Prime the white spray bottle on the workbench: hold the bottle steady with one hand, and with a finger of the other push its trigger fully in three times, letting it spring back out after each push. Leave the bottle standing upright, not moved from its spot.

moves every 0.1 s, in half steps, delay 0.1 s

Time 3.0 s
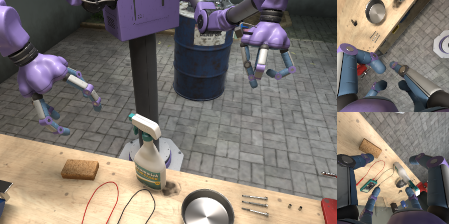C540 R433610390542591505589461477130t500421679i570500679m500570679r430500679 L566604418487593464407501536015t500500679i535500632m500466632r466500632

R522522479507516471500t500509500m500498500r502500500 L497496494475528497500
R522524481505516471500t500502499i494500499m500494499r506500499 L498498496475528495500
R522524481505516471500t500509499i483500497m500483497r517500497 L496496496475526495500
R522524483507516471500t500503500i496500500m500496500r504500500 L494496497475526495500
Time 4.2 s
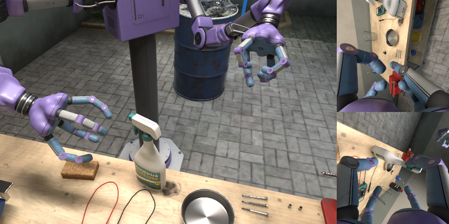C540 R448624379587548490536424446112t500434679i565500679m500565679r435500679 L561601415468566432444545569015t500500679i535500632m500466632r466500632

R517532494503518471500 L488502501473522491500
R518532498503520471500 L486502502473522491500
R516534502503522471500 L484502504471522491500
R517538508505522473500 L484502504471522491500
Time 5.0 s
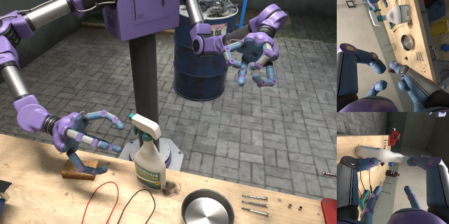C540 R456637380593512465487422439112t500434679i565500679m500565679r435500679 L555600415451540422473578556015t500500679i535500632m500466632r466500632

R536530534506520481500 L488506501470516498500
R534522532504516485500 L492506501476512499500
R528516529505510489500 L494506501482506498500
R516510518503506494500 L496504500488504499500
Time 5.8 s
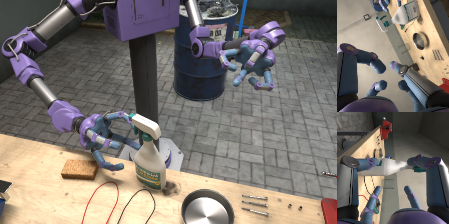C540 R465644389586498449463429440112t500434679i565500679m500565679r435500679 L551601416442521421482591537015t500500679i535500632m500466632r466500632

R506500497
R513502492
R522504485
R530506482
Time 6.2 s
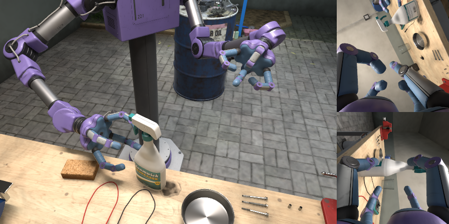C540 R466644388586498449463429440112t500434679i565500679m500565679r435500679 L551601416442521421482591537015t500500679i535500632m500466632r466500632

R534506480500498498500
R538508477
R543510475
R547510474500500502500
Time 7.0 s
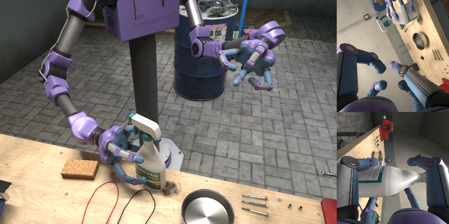C540 R485647377587497450463429440110t500435679i565500679m500565679r435500679 L551601416442521421482591537015t500500679i535500632m500466632r466500632

R549510472t500505500i495500500m500495500r505500500
R536508482t500505500i495500500m500495500r505500500
R519504490t500505500i495500500m500495500r505500500
Rt500505500i495500500m500495500r505500500
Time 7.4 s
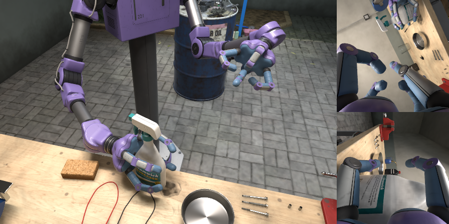C540 R496650371587497450463429440097t500442679i558500679m500558679r442500679 L551601416442521421482591537015t500500679i535500632m500466632r466500632

R500500500t500505500i494500500m500494500r506500500
Rt500505500i494500500m500494500r506500500
Rt500505500i494500500m500494500r506500500
Rt500505500i494500500m500494500r506500500
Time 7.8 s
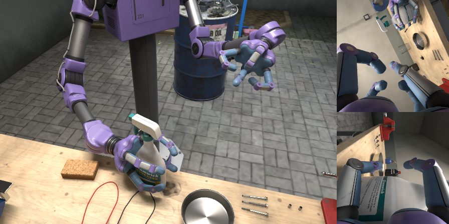C540 R496650371587498450463429440084t500448679i552500679m500552679r448500679 L551601416442521421482591537015t500500679i535500632m500466632r466500632

Rt500505500i494500500m500494500r506500500
Rt500505500i494500500m500494500r506500500
Rt500505500i494500500m500494500r506500500
Rt500505500i494500500m500494500r506500500
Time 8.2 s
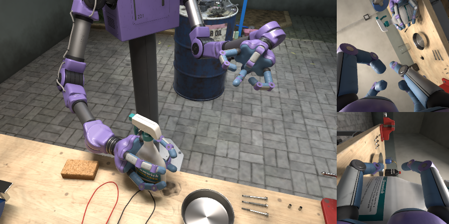C540 R496650371587498450463429440071t500454679i545500679m500545679r455500679 L551601416442521421482591537015t500500679i535500632m500466632r466500632

Rt500505500i494500500m500494500r506500500
Rt500505500i494500500m500494500r506500500
Rt500505500i494500500m500494500r506500500
Rt500505500i494500500m500494500r506500500
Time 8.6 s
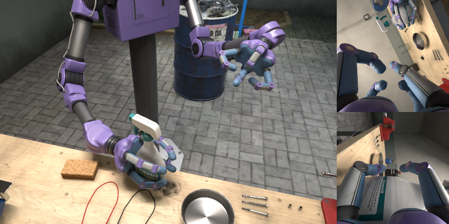C540 R496650371587498450463429440058t500460679i538500679m500538679r462500679 L551601416442521421482591537015t500500679i535500632m500466632r466500632

Rt500505500i494500500m500494500r506500500
Rt500505500i494500500m500494500r506500500
Rt500505500i494500500m500494500r506500500
Rt500505500i494500500m500494500r506500500
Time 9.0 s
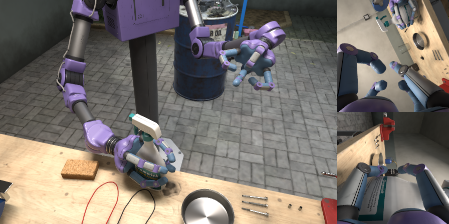C540 R496650371587498450463429440045t500467679i531500679m500531679r469500679 L551601416442521421482591537015t500500679i535500632m500466632r466500632

Rt500505500i494500500m500494500r506500500
Rt500505500i494500499m500494499r501500499
Rt500505500i494500499m500494499
Rt500499500i494500500m500494500
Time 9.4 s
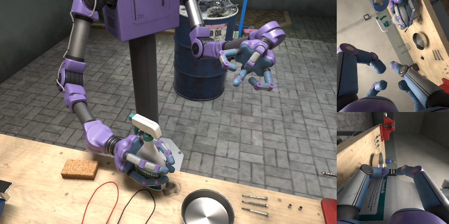C540 R496650371587498450463429440032t500473679i525500679m500525679r473500680 L551601416442521421482591537015t500500679i535500632m500466632r466500632

Rt500499500i495500500m500495500
Ri495500500m500495500
Ri494500500m500494500
Ri495500500m500495500
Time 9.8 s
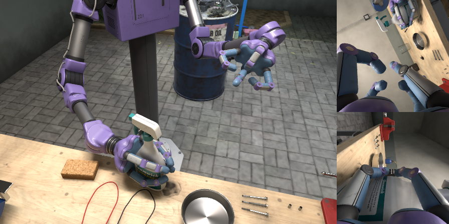C540 R496650371587498450463429440026t500473679i518500679m500518679r473500679 L551601416442521421482591537015t500500679i535500632m500466632r466500632

Ri494500499m500499499
Ri494500499
Ri494500500m500500499
Rt500504499i497500498m500495498r503500499
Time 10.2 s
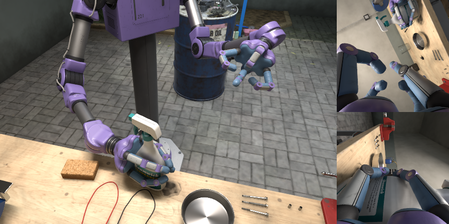C540 R496650371587498450463429439025t500472679i512500679m500517679r473500679 L551601416442521421482591537015t500500679i535500632m500466632r466500632

Rt500512494i485500490m500483491r515500493
Rt500519490i474500481m501473483r526500486
Rt500520488i472500479m501470479r528500483
Rt500516491i476502482m502473482r521498488
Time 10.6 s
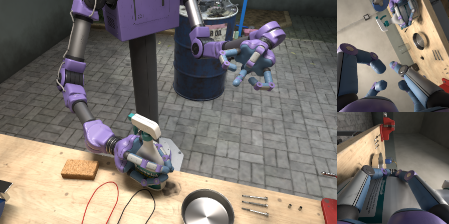C540 R496650371587498450463429440013t500479676i507499676m498512676r480502675 L551601416442521421482591537015t500500679i535500632m500466632r466500632

Ri477503484m503475483r517496491
Ri478504484m504475483
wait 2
R500484500i478505484r517495490
R502466500
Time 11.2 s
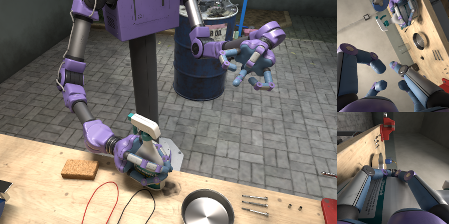C540 R496650371587498450464429439010t500481675i506498674m498510675r483502674 L551601416442521421482591537015t500500679i535500632m500466632r466500632

R506438501t500512493i481506486m506478485r514494492
R512422503t500514492i478507484m506475483r517494491
R527424505
R543438509m506475482
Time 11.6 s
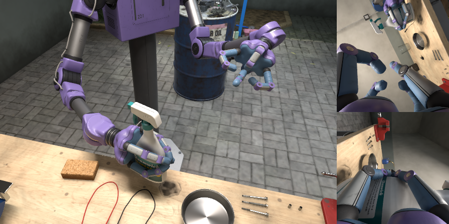C540 R498638371587497450463429440010t500481675i505498674m498510675r483502674 L551601416442521421482591537015t500500679i535500632m500466632r466500632

R562460513i478508484
R576474515500502504500
R589488520502502504500m507474482r516493491
R595492521
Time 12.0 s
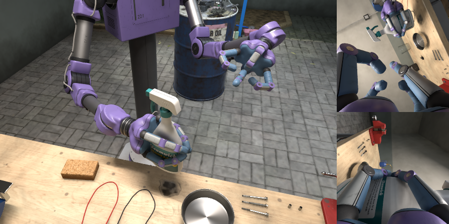C540 R512630374586497449462429440010t500481675i505498674m498510675r483502674 L551601416442521421482591537015t500500679i535500632m500466632r466500632

R599496521
R599498521500502504500i478509484m508474482r516492491
R599496523
R599496523502502502500
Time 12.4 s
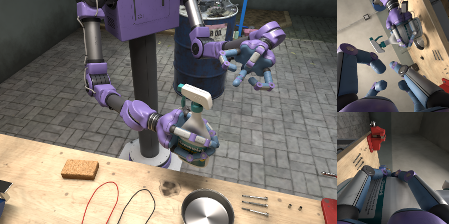C540 R533630378586497448462429441010t500481675i505498674m498510675r482501674 L551601416442521421482591537015t500500679i535500632m500466632r466500632

R601498520502502502500t500515492i478510484m509474481
R601498520
R599498521502502504500
R597498521i477511484r515491492
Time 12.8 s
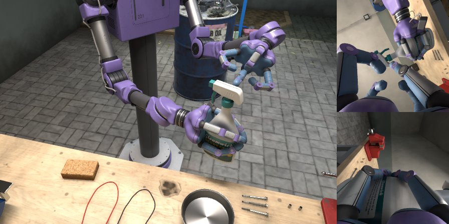C540 R555630382585497447461429441010t500481675i505498674m498510675r483501674 L551601416442521421482591537015t500500679i535500632m500466632r466500632

R591498522
R581498519500502502500
R562498513i477512483m510473480r515490492
R541498507
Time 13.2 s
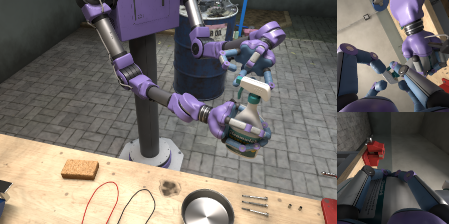C540 R573630386584496446460429442010t500481675i506498675m498510675r482501674 L551601416442521421482591537015t500500679i535500632m500466632r466500632

R520498502502500504500
R506500501
hold
Rt500515491i477513482m511473479r514490492
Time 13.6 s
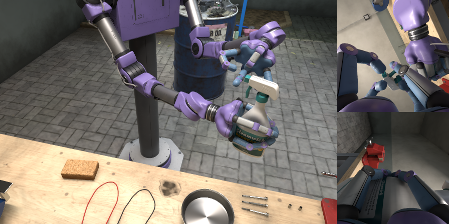C540 R577630387584497446460429442010t500481675i506498675m498510675r482501674 L551601416442521421482591537015t500500679i535500632m500466632r466500632

hold
hold
L498500484
R500498500502500504500 L498502468
Ri477514482m512472479r514489492 L499504454
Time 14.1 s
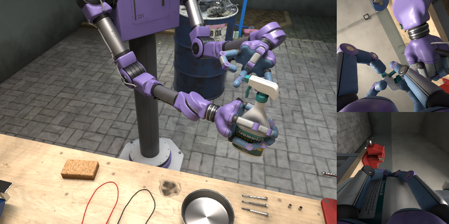C540 R577630387584497446460429442009t500481675i505498674m498510675r482501674 L551601414442521421482591537015t500500679i535500632m500466632r466500632

L504508451
L515506460
L525506471
Ri476515482m513472479r513488493 L530502480
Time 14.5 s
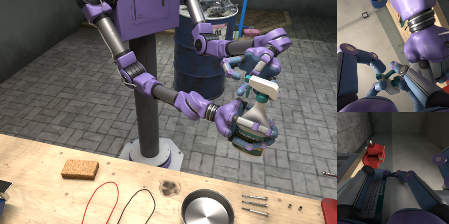C540 R577630387584498445460429442009t500481675i505498674m498510675r482501674 L553603405442521421482591537015t500500679i535500632m500466632r466500632

L526500485
L526498485
L526498485
L528496485t500497498
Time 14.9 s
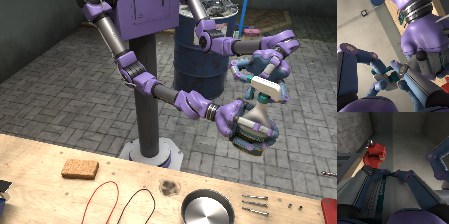C540 R577630387584499446461429441010t500481675i505498675m498510675r482500674 L558603401442521421482591537018t500503680i535500632m500466632r466500632

L527498487
Rt500515492i477502483m502476483r521500487 L521498491t500493496
hold
Lt500491495
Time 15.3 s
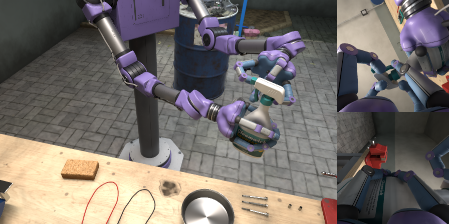C540 R578631386584503446463429439010t500480675i505497675m497510675r482501674 L561602399441520422482591537020t500505681i535500632m500466632r466500632

Lt500490495
Lt500490494
L504500502t500489494
L497502506t500488493
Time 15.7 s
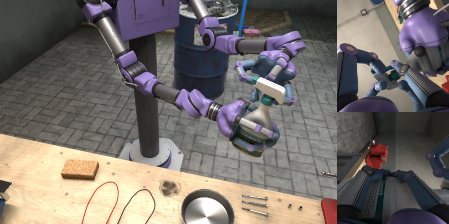C540 R578631386584504446464429439009t500480675i505497674m496509675r482501674 L561602399442521422482591537019t500504681i535500632m500466632r466500632

L486502514
L474502519t500490494
L468500522
L472500521
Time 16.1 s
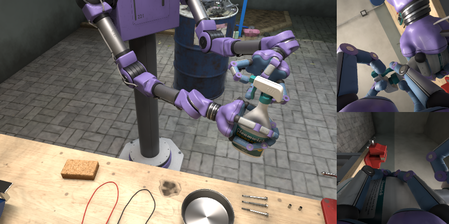C540 R577630387584501445462429440009t500481675i505497674m497509675r483502673 L557603402442521421482591537013t500498678i535500632m500466632r466500632

L478500517
L483500512
L489500507t500505503
R500498500500500500500 Lt500507505
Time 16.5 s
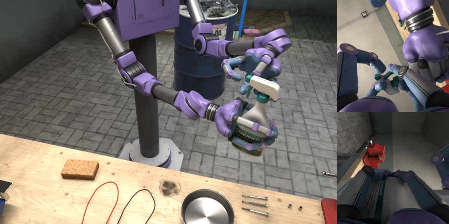C540 R577630387584498446461429441009t500481675i505497674m497509675r483502673 L553603405443521421482591537007t500492674i535500632m500466632r466500632

L502500500t500507504
L509500495t500504502
L517498490
L524496485
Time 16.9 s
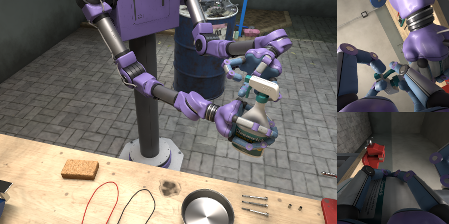C540 R577630387584497445460429442009t500481675i505497674m497509675r483502673 L554603404442521421482591537015t500500678i535500632m500466632r466500632

L528496481
L532496480
L532496482t500497499
L528496485
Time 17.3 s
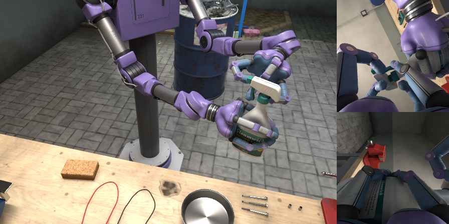C540 R577630387584499446461430441009t500481675i505497674m497509675r483502673 L559603401442521421482591537019t500504680i535500632m500466632r466500632

L523498487t500494497
Lt500491496
Lt500491495
hold
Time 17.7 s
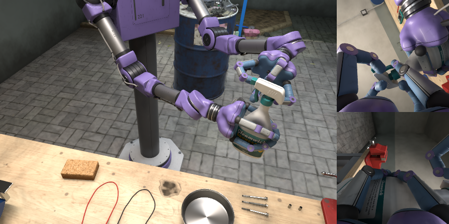C540 R578631386584503446463430439009t500481675i505497674m496509675r483501673 L561602399441520422482591537021t500506682i535500632m500466632r466500632

Lt500490494
L508500499t500489494
L500500504t500488493
L491502509t500488493
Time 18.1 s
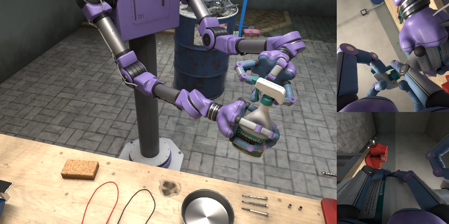C540 R578631386584503446463429439009t500481675i505497674m496509675r483501673 L561602399442521422482591537019t500504681i535500632m500466632r466500632

L480502516t500489494
L470502522t500490494
L470500522
L474500519
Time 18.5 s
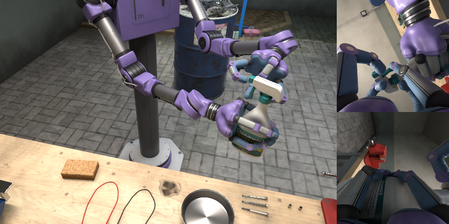C540 R577630387584501445462429441009t500481675i505497674m497509675r483502673 L556603403442521421482591537013t500498677i535500632m500466632r466500632

L480498514t500495497
L485500510t500501501
Lt500507504
Lt500508505
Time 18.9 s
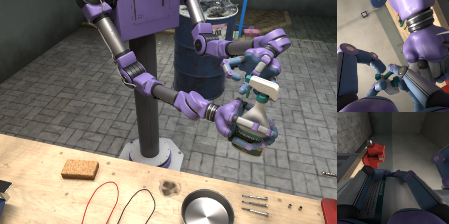C540 R577630387584498445460429442009t500481675i505497674m497509675r483502673 L553604405443521421482591537008t500493675i535500632m500466632r466500632

L505498495
L513498490
L523498487
L526498485
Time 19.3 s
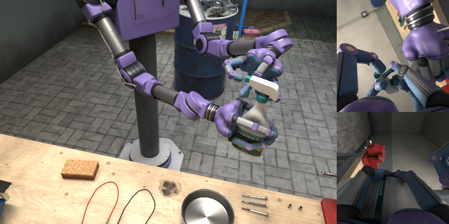C540 R577630387584497445460429442009t500481675i505497674m497509675r483502673 L554603404442521421482591537015t500500679i535500632m500466632r466500632

L530496480
L532496480
L530496482
L527496487t500496498
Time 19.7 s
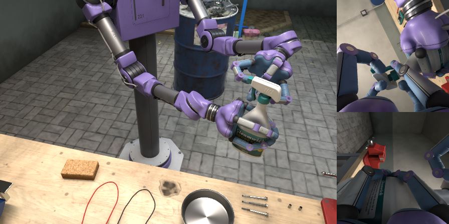C540 R577630387584500446461429441009t500481675i505497674m496509675r483501673 L560603400442521421482591537020t500505681i535500632m500466632r466500632

L519498492
L513500494t500493496
Lt500492495
Lt500490495
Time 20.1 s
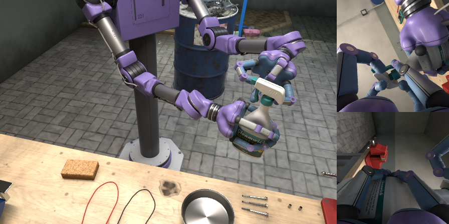C540 R578631386584503446463430439009t500481675i505497674m496509675r483501673 L561602399441520422482591537021t500506682i535500632m500466632r466500632

Lt500489494
L500502504
L486504514t500487493
L469502526t500488493
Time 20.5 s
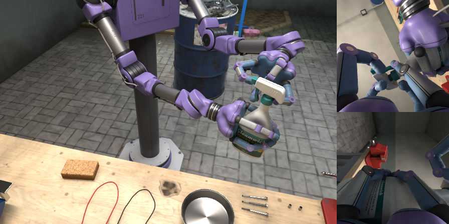C540 R578631386584503445463429440009t500481675i505496674m497509675r483502673 L561603399442521421482591537018t500503680i535500632m500466632r466500632

L454502534
L459498543
L472496556t500496497
R490496499 L489490564t500505503
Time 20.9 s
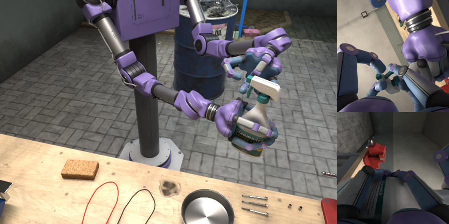C540 R577630387584499445461429441009t500481675i505497674m497509675r483502673 L553603407443521421482591537007t500492674i535500632m500466632r466500632

R473498495500498500500 L504484566t500507505
R448498488 L513480557t500507504
R425498483 L517480544
R407496479500498502500 L513484529
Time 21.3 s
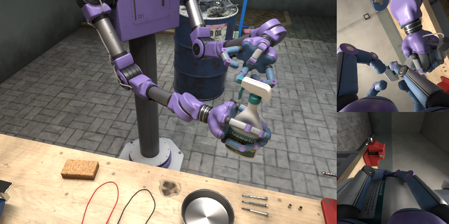C540 R569630385584497446460429442009t500481675i505497674m497509675r483502673 L554600419443521421482591537014t500499678i535500632m500466632r466500632

R399498478500496502500 L508492513
R394498476
R393498476500498502500
R391498477500498502500
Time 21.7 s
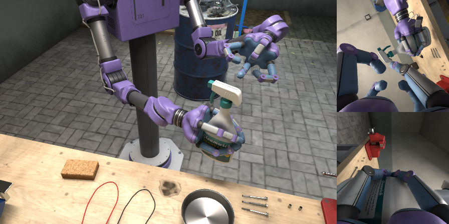C540 R548630381585497447461429441009t500481675i505497674m497509675r483502673 L555598422442521421482591537015t500500678i535500632m500466632r466500632

R391498477500498502500
R393498476500498502500
R393498476500498502500
R395500476500498502500
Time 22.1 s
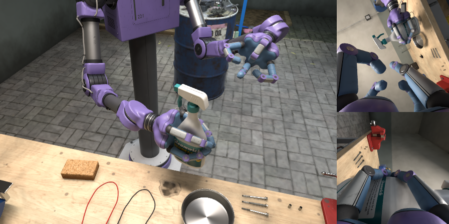C540 R525630377586497449462429441009t500481675i505497674m497509675r483502673 L555598422442521421482591537015t500500678i535500632m500466632r466500632

R396506476500498504500
R407514479500498504500t500514492m502476483r519497489
R419526481500498502500
R438544487
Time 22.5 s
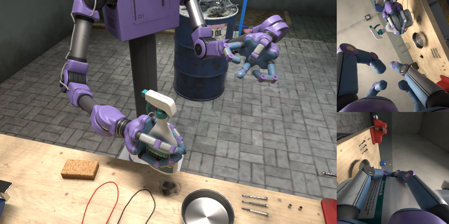C540 R504632372587497450464428441009t500481675i505497674m497509675r483502673 L555598422442521421482591537015t500500678i535500632m500466632r466500632

R461562491
R481564496
R492556499
R496538500
